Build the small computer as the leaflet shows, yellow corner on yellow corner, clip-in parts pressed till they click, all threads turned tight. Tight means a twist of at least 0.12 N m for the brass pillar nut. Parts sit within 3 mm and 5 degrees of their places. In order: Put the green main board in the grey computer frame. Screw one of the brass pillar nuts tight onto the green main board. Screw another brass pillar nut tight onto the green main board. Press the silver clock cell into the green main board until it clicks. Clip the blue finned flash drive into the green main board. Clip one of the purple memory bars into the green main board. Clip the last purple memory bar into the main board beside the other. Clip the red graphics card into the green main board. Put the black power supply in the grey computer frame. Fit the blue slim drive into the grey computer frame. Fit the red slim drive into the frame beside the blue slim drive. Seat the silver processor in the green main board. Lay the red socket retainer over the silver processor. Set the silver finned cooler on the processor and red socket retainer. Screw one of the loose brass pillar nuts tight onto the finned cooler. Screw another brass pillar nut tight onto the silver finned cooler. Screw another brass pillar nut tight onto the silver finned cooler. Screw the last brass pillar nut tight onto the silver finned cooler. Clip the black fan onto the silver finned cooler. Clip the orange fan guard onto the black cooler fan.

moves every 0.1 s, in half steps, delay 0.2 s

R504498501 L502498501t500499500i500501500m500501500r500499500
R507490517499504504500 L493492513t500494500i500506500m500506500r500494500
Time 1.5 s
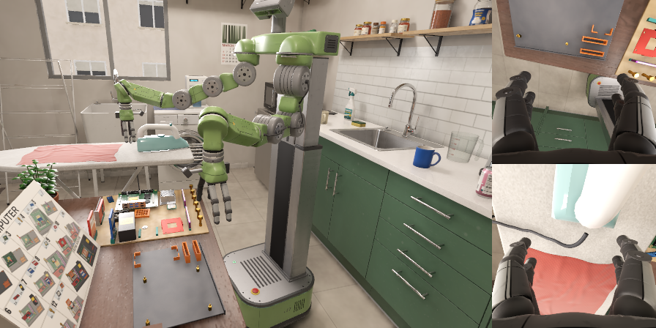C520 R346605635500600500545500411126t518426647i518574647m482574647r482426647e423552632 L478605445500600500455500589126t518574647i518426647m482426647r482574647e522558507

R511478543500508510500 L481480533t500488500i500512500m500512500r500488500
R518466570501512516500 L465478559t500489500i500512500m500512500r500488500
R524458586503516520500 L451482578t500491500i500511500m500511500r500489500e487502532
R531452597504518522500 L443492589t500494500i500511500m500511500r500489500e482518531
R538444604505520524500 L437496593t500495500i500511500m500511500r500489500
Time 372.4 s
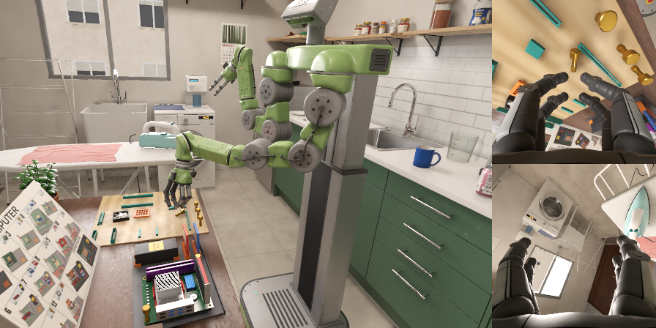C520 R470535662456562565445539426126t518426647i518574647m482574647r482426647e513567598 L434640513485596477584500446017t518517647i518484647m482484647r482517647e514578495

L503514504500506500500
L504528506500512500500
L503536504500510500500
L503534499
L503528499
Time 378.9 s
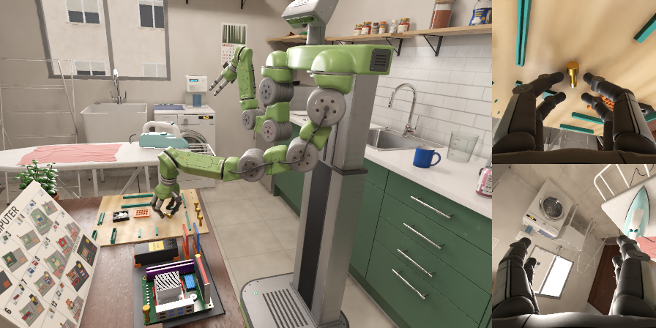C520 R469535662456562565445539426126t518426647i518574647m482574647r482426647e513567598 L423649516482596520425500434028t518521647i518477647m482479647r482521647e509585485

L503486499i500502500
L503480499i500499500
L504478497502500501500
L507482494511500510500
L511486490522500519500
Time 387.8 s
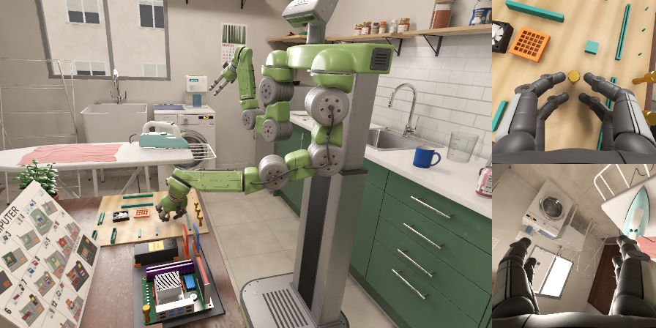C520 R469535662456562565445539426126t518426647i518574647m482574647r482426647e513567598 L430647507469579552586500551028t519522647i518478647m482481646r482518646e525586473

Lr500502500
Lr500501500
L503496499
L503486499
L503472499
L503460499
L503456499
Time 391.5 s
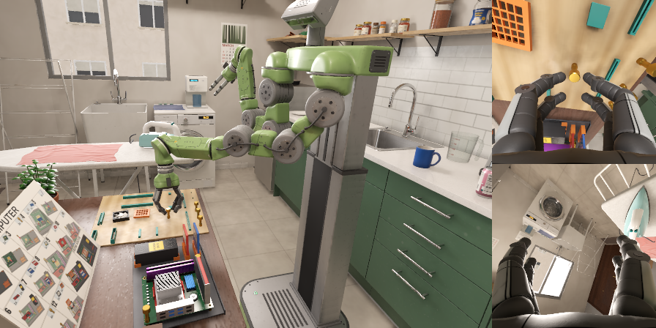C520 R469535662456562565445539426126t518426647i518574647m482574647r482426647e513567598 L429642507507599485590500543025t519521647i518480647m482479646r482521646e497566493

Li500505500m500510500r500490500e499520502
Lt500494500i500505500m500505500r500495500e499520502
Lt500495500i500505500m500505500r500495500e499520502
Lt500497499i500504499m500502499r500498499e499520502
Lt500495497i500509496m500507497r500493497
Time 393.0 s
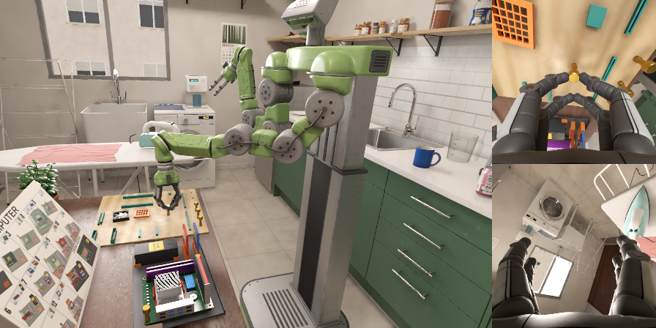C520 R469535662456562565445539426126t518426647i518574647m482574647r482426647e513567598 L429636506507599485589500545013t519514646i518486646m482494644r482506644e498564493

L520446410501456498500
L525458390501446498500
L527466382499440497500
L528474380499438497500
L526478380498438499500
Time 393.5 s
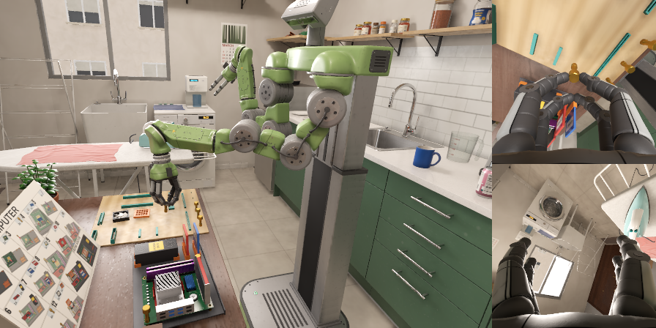C520 R469535662456562565445539426126t518426647i518574647m482574647r482426647e513567598 L434624484512599489565500576013t519514646i518486646m482494644r482506644e503559480

L527484378498438499500
L527486378499440497500
L528490379501440498500
L528492379500440500500
L528496379498438499500
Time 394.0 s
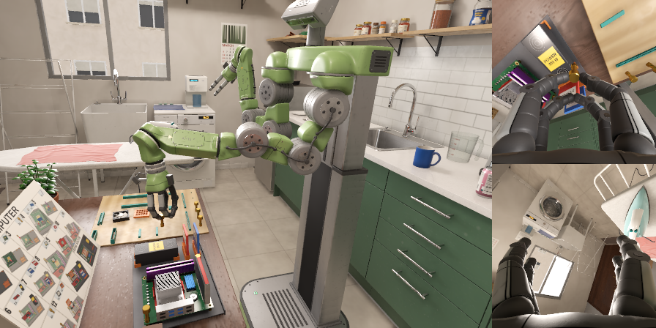C520 R469535662456562565445539426126t518426647i518574647m482574647r482426647e513567598 L439620457517599496522500598013t519514646i518486646m482494644r482506644e506558468

L527496378498438499500
L528498380498440499500
L528498380497440501500
L528500380497440501500
L526500384499442502500
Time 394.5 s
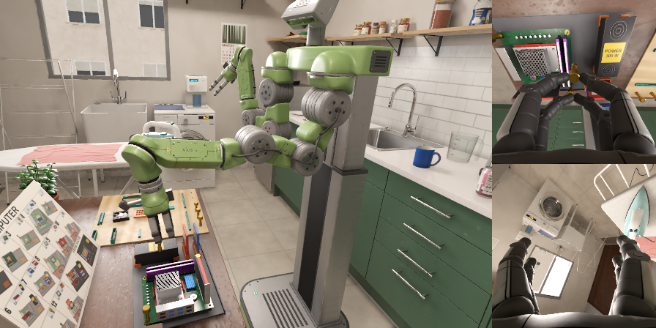C520 R469535662456562565445539426126t518426647i518574647m482574647r482426647e513567598 L447620423516598507462500592013t519514646i518486646m482494644r482506644e508557449

L524504397499448502500
L520510415497456501500
L515520441497470501500
L510526465497482501500
L505520485
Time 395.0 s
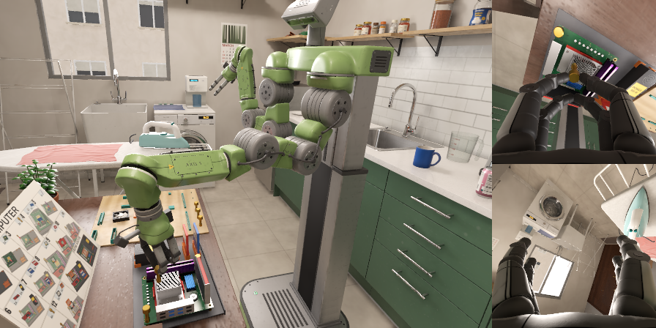C520 R470535661456562565445539426126t518426647i518574647m482574647r482426647e513567598 L452622398512598513427500568013t519514646i518486646m482494644r482506644e508555435

hold
hold
hold
hold
hold
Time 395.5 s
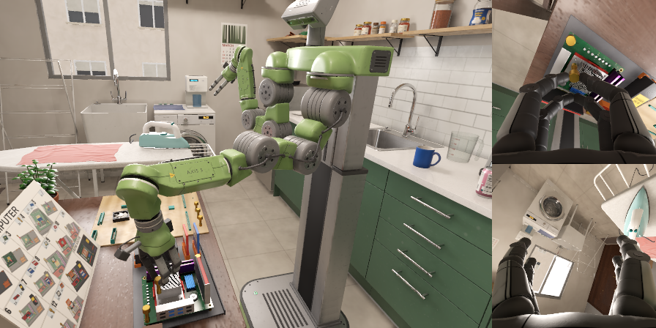C520 R470535662456562565445539426126t518426647i518574647m482574647r482426647e513567598 L452625396511599512425501566013t519514646i518486646m482494644r482506644e508556434

hold
L501498503
hold
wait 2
L502504501502488501500
L501510503502478501500
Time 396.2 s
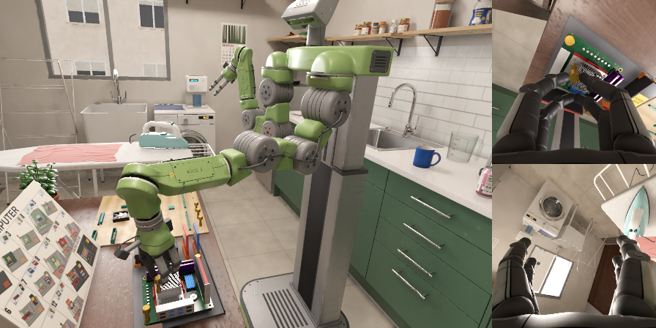C520 R469535662456562565445539426126t518426647i518574647m482574647r482426647e513567598 L452625396511599512425501566013t519514646i518486646m482494644r482506644e508556434

L501516503502476501500
L501520503502480501500
L501522503502488501500
L502518501
L502510501499498502500
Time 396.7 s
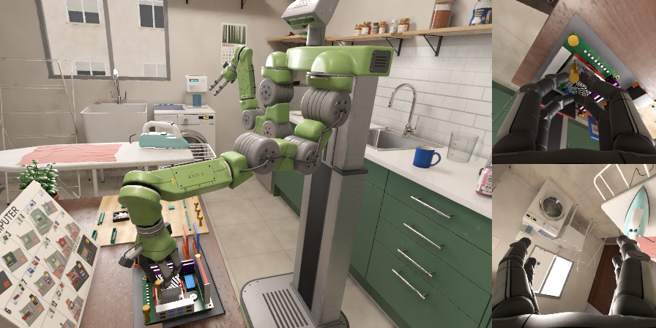C520 R470535662456562565445539426126t518426647i518574647m482574647r482426647e513567598 L452629397509598516415499552013t519514646i518486646m482494644r482506644e508558433

hold
hold
L503502499
L501508498e497514496
L501510498
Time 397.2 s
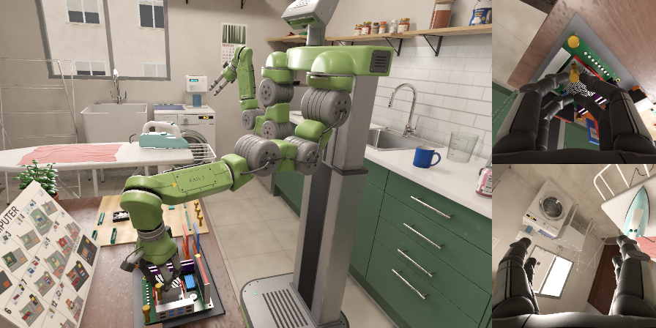C520 R470535662456562565445539426126t518426647i518574647m482574647r482426647e513567598 L452631397508599515414499552013t519514646i518486646m482494644r482506644e508559433

L501508498
L502506501
L501504503
L501502503
L500500500
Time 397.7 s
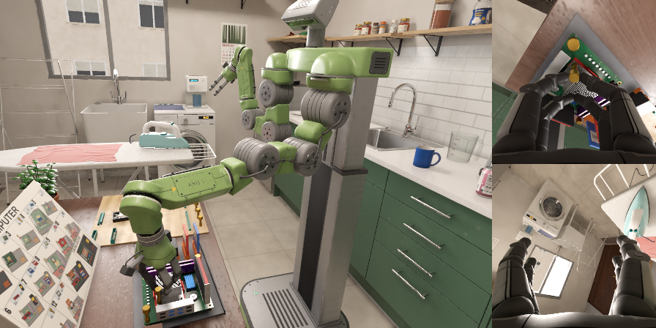C520 R469535662456562565445539426126t518426647i518574647m482574647r482426647e513568598 L452633397508598515414499552013t519514646i518486646m482494644r482506644e508561433

L504500497
hold
L505498498
L505498503
L504500502
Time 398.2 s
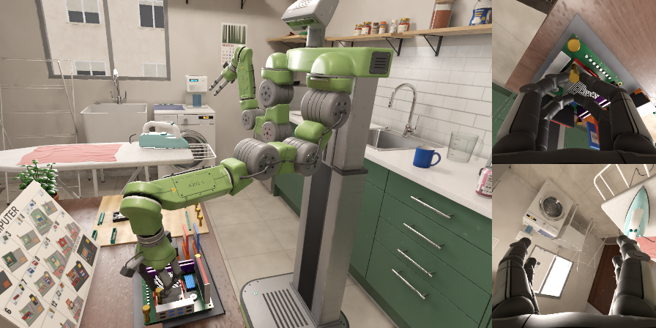C520 R469535662456562565445539426126t518426647i518574647m482574647r482426647e513568598 L452634397508599515414499552013t519514646i518486646m482494644r482506644e508561433

L500502500
hold
hold
hold
L506500496500546500500
L511502492500592500500
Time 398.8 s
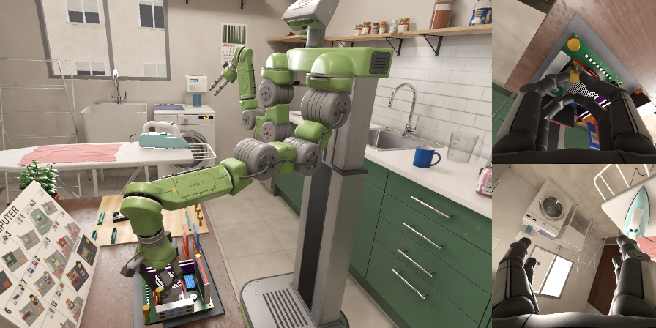C520 R470535662456562565445539426126t518426647i518574647m482574647r482426647e513568598 L452634397508598515414499552012t518514647i518486646m482494644r482506644e508561433

L510502489500616500500
L509502486500616500500
L505502485500616500500
L502502486500616500500
L498500486500616500500
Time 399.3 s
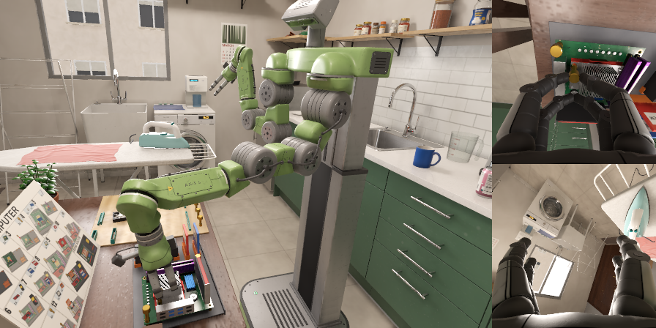C520 R470535662456562565445539426126t518426647i518574647m482574647r482426647e513568598 L453634394516599506470499595012t518514647i518486646m482494644r482506644e507565434

L495502487500616500500
L493502488500618500500
L491500491500618500500
L490500493500616500500
L486502496500616500500
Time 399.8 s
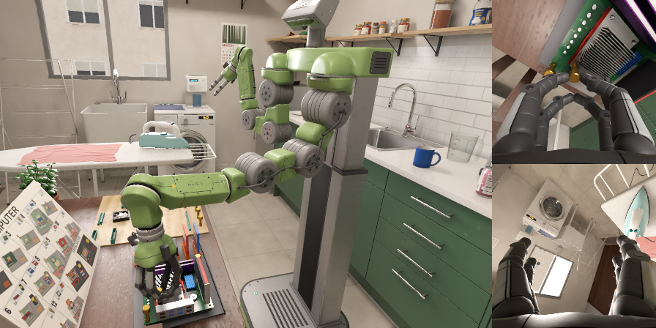C520 R470535662456562565445539426126t518426647i518574647m482574647r482426647e513568598 L452634390512599488574499567012t518514647i518486646m482494644r482506644e510576439

L487502499500616500500
L488500501499616502500
L487500505499616502500
L489500508500616500500
L491500509500616500500
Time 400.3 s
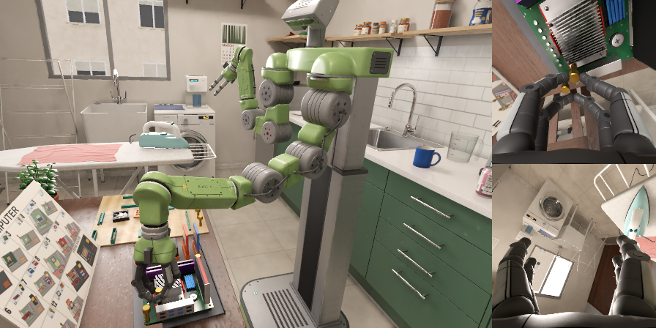C520 R470535662456562565445539426126t518426647i518574647m482574647r482426647e513568598 L448634389496599484595499470012t519514646i518486646m482494644r482506644e515584442

L492500512500616500500
L496500514500616500500
L498500514500616500500
L502500514502616501500
L505500513502616501500
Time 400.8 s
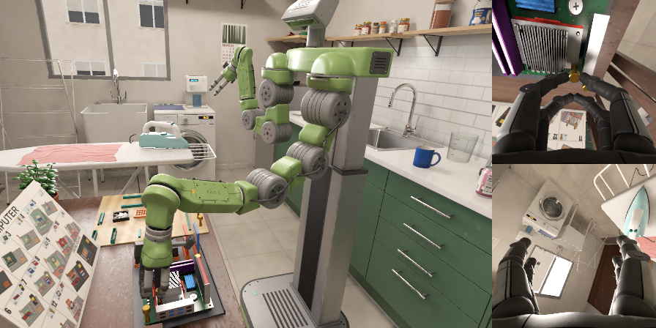C520 R470535662456562565445539426126t518426647i518574647m482574647r482426647e513568598 L445634392484599494533499406012t519514646i518486646m482494644r482506644e517586440

L507500514499616502500
L510500511499616502500
L513500510500616500500
L514500509500616500500
L515500505500616500500
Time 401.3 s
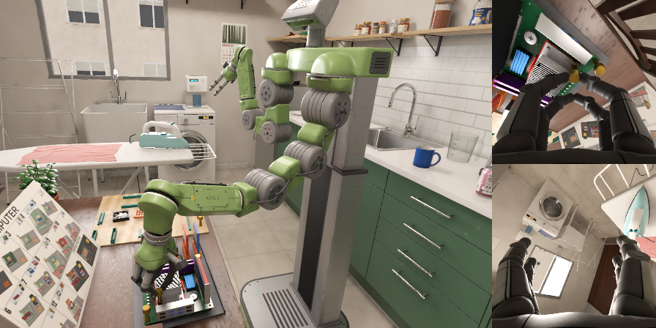C520 R470535662456562565445539426126t518426647i518574647m482574647r482426647e513568598 L446634396487598512428499431012t519514646i518486646m482494644r482506644e514584435

L516500503500608500500
L511500501500568500500
L505500498502526501500
hold
L503500499500500500500
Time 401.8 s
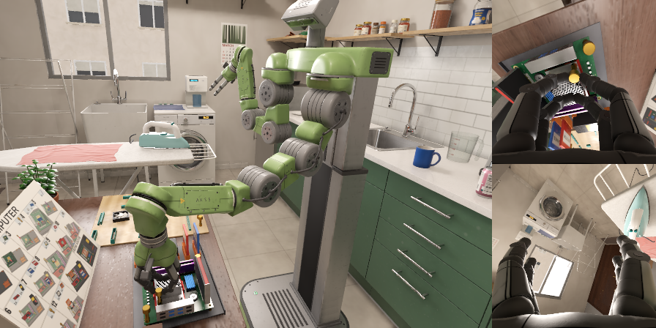C520 R469535662456562565445539426126t518426647i518574647m482574647r482426647e513568598 L450634398500599517400499505012t519514646i518486646m482494644r482506644e511581434

Lt500492497i500509497m500505498r500495498
L502494501500498500500t500497499i500503499m500502499r500498499
L500488500500490500500t500501500i500499500m500499500r500501500
L496488498500452500500t500501500i500499500m500499500r500501500
L490490498499410502500t500502500i500498500m500498500r500502500
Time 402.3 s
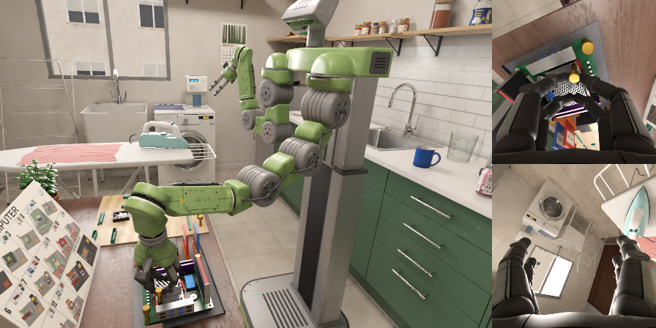C520 R469535662456562565445539426126t518426647i518574647m482574647r482426647e513568598 L450634398500598517400499506013t519514647i518485646m482494644r482506644e510581433

L488496497500386500500t500502500i500498500m500498500r500502500
L489498495500382500500t500504500i500496500m500496500r500504500
L491500491500384500500t500502500i500498500m500493501r500507501
L492500489500384500500m500492502r500508502
L495498487500384500500m500493502r500507502
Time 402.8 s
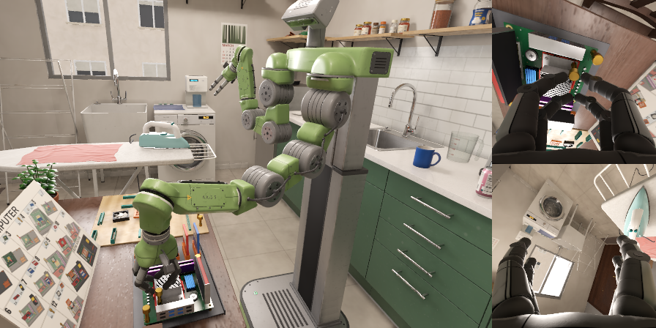C520 R470535662456562565445539426126t518426647i518574647m482574647r482426647e513568598 L447633396487599512429499429021t519519647i518481647m482490644r482510644e515583436

L500498487500382500500m500495501r500505501
L502500486500382500500
L504500486500384500500m500498500
L506500487500384500500e495498511
L510498489500382500500e489496508
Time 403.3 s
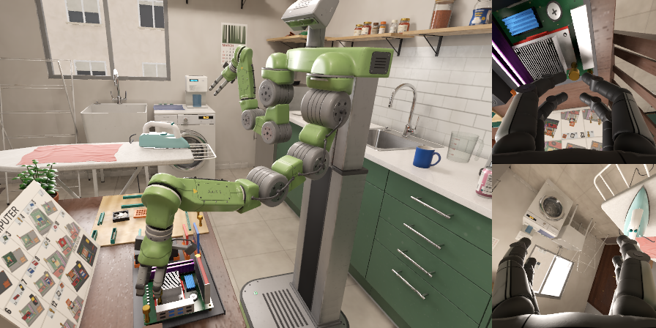C520 R470535662456562565445539426126t518426647i518574647m482574647r482426647e513568598 L445633392484599495526499403022t519519647i518481647m482482646r482518646e517583440

L514498489500382500500
L515498492500384500500
L515500496500384500500
L516498499500382500500
L517498501500382500500
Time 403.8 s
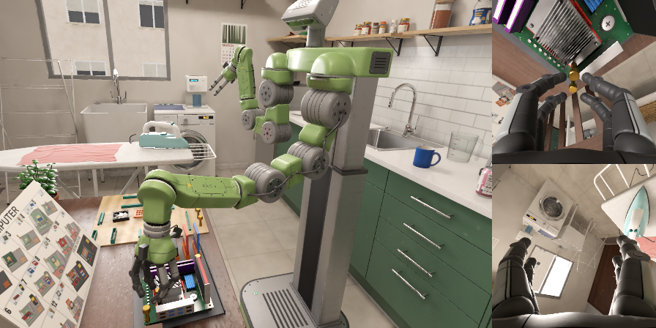C520 R469535662456562565445539426126t518426647i518574647m482574647r482426647e513568598 L448633389496599484597499474022t519519647i518481647m482481646r482519646e514580442

L516498503500384500500
L514498507501384498500
L513498510500382500500
L512498512500382500500e480468482
L509498513500382500500e484484482
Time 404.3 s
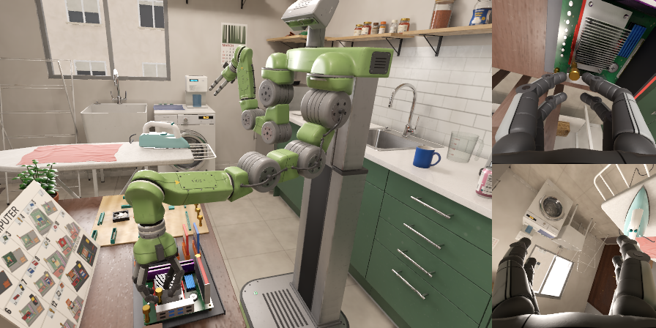C520 R469535662456562565445539426126t518426647i518574647m482574647r482426647e513568598 L452633390513599489571499570022t519519647i518481647m482481646r482519646e509569439

L505498513500382500500e487488481
L502498514500382500500
L499498515500384500500
L496498514500382500500
L494498513500382500500
